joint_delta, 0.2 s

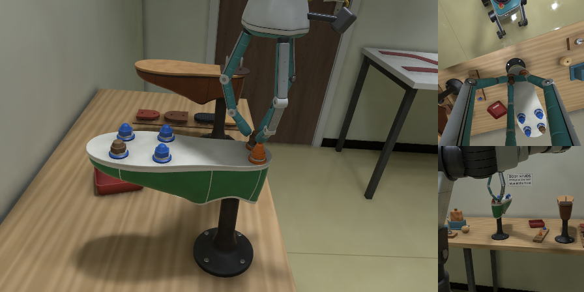R joints 106 46 -96 97 -81 92 -164, 520 -161 243, 0 0 -100, 82 58 0, 15, tips 0 -14 199, 13 6 199, -12 6 199. Torso joints 331. Camera 663 265 477, -17 -84 -51, -98 15 9

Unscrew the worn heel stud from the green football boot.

R500499500500500500502504t500499500i503502500m497502500
